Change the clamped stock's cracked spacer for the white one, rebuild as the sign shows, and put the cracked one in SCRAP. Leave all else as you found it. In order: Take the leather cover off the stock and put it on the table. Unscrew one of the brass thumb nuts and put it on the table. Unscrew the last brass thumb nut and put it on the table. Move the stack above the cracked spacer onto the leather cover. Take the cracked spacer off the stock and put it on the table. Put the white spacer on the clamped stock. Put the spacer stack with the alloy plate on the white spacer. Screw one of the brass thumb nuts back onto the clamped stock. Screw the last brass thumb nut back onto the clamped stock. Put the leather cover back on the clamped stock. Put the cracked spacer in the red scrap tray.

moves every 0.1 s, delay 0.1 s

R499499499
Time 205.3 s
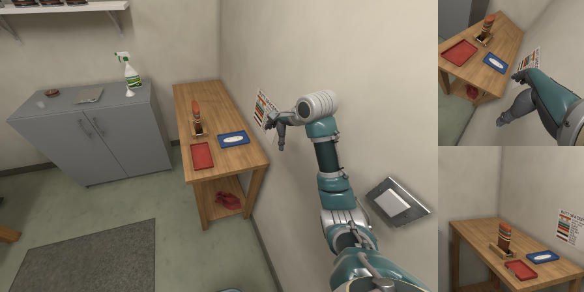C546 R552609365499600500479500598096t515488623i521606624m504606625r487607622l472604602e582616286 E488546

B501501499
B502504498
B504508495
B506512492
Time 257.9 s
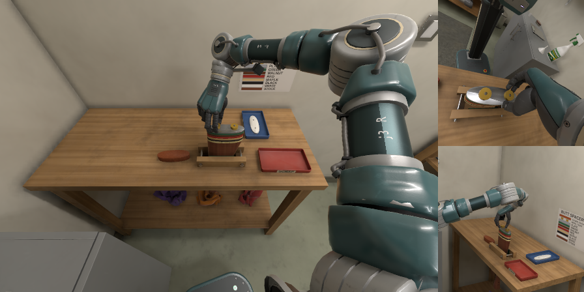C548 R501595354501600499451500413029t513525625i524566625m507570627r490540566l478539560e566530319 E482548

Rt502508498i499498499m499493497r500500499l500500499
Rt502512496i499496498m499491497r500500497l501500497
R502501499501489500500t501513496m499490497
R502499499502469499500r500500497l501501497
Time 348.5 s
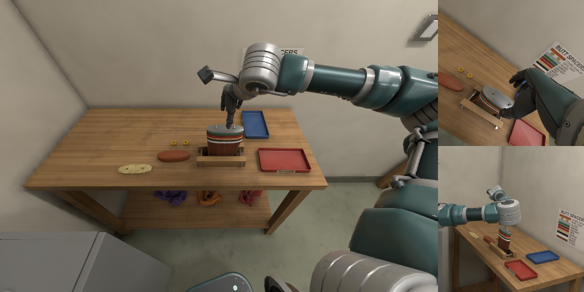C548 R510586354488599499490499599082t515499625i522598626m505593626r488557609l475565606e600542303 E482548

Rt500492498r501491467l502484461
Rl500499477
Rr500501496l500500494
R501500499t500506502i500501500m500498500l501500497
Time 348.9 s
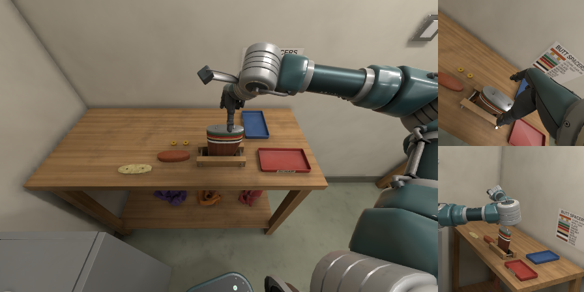C548 R510586354488599499490499599096t515488623i523602626m506606625r490540567l478539562e600542303 E482548

R492500502t500512502i500495500m500493500r500500499l501500498
R481500506500501499500t500516501i500491500m500488500
R467501511t500511500i500490499m500488500
R457501514500501498500t500508499i500491499m500488500
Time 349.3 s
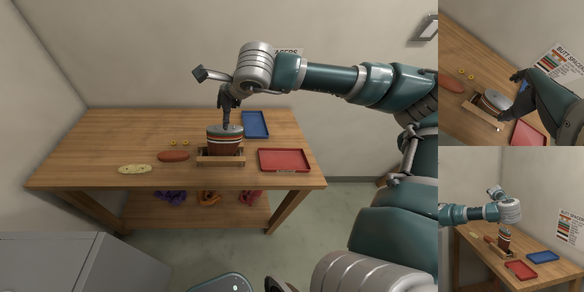C548 R506586356489599499490500600083t515499625i523596626m506599625r490540566l479539560e596541307 E482548

R452500516500502498500t500510500i500490500m500488500
R452500516501502498500t500514500i500487500m500488500
R453501515501501498500t500513500i500488500m500488500e440491522
R454502515500502498500t500505500i500493500
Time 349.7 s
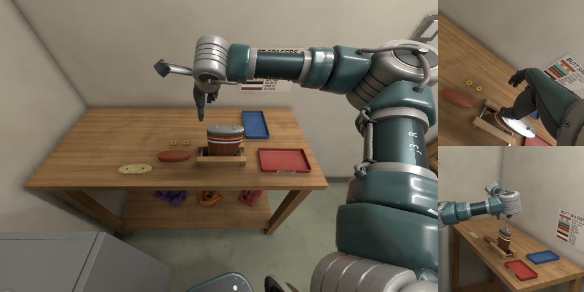C548 R486586362492600500493500600056t515512625i523583626m506584625r490540566l479539560e576537318 E482548

R454507515500502498500t500503500i500499500m500497500r500500499l500500499
R456516514500501498500t500498500i500499500m500499500r501500500l500501500
R463527512501501498500t500499500m500499500l500501500
R471537510501502498500t500506499i500495500m500496499r500500499l500500499
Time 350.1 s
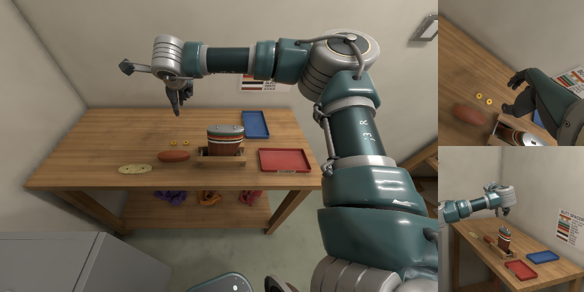C548 R466589369496600499495500600043t515518625i523577625m506577625r490540565l479539559e553535324 E482548

R480545507500502498500t500501500i500499500m500499500r499500500l500499500
R488549504t500503500i500499500m500499500
R495551501500501499500t500509498i500496499m500495499r500501499l501500499
R500551499501502500500t500501500i500499500m501500500r500500501l501500500
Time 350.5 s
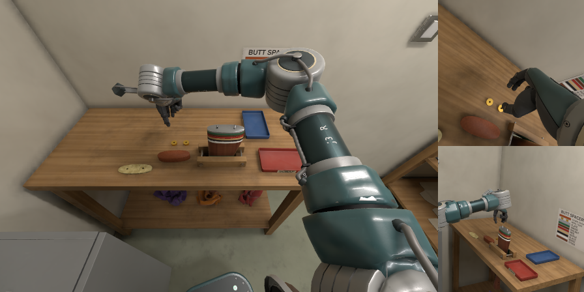C548 R456610373500600499497501600039t515521624i523574625m506574625r490540565l478539559e539547326 E482548

R501544498t500506499i500496500m500497500r500501500l500500499
R502534499t500496501i500501501m500501501r500500501l500500501
R501520499
R502508499500500500500
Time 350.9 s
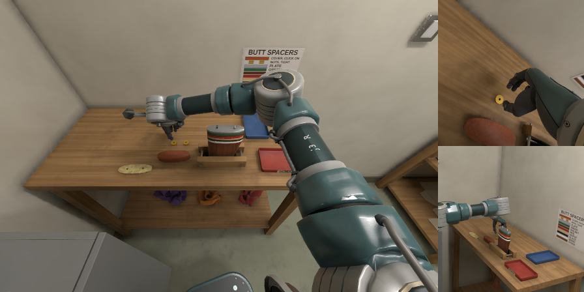C548 R456627373500600500499500600032t515524624i523571626m506572625r490540566l479539559e536554327 E482548

hold
R502499499
hold
hold
hold
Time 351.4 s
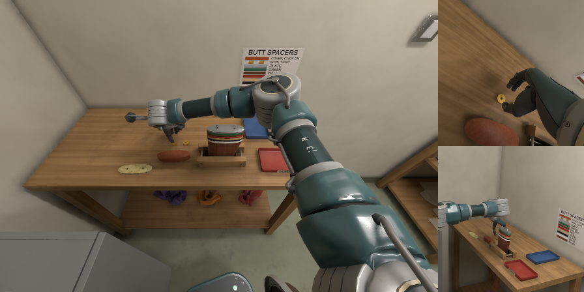C548 R456627373500600500499500600035t515522624i523572626m506572625r490540566l479539560e536555327 E482548

R501499499
hold
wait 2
R501513497
R501524496
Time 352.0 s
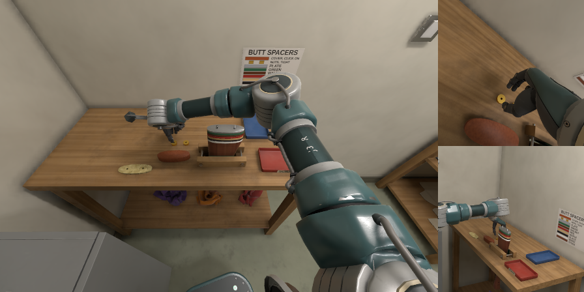C548 R456627373500600500499500600035t515522624i523572626m506572625r490540566l479539560e536555327 E482548

R501525497
R502516498
R502508498
hold
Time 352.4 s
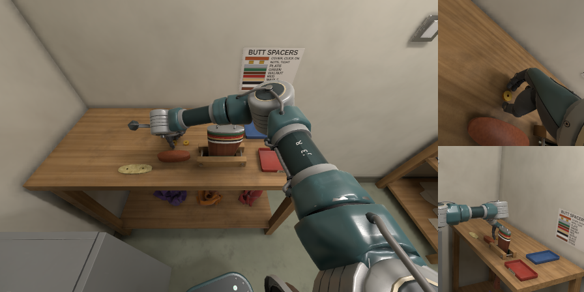C548 R456636372500600500499500600035t515522624i523572626m506572625r490540566l479539560e535559326 E482548

hold
hold
Rt500503500i500496500m500497500
Rt500505500i500493500m500495500
Rm500495500
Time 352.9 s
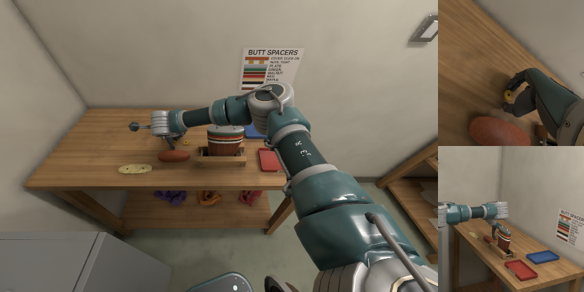C548 R456636372500600500499500600032t515523625i523569626m506570625r490540566l479539560e535559327 E482548

Rt500505500i500494500m500495500
Rt500505500m500495500
Rt500505500m500496500
Rt500502499i500498499m500499499
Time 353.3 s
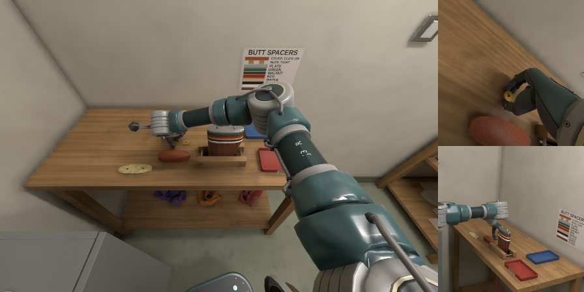C548 R455636372500600500499500600022t515526625i523563626m506564625r490540566l479539560e535559327 E482548

Rt500507499i500495499m500498499r500500499l500500499
R502500500t501510497i500493498m500497498r500500497l501500497
R502494500m500497499
R502487500t501508498r500500497l501501497
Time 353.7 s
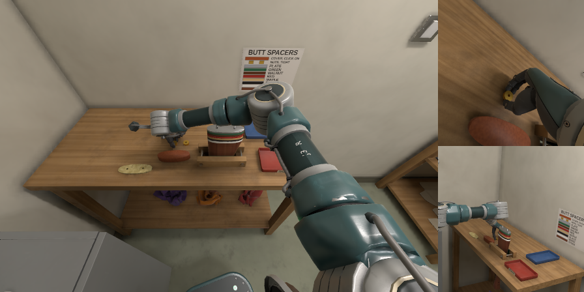C548 R456636372500600500499500600019t515528624i524562626m506562624r490540564l479539558e535559327 E482548

R502482498t501505499r500500497l500500497
R502482498
R501488499r500500497l500501498
Rt501506499m500499500r500501498
